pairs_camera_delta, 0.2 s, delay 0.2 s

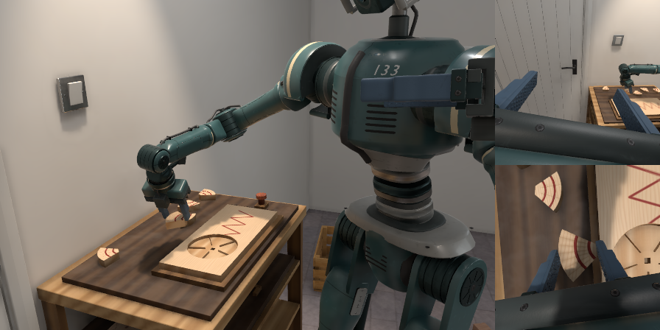R -195 135 1176, 15 72 68, 96 5 -27, 52. L 141 -71 437, -89 -4 46, 46 -8 89, 110. Base. Camera 591, -3 -95 -31

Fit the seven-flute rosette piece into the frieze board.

R: position x=+29 y=+0 z=-13 rotation rx=+1.1 ry=+30.1 rz=+9.7 grip=-15 | L: position x=+0 y=+0 z=+0
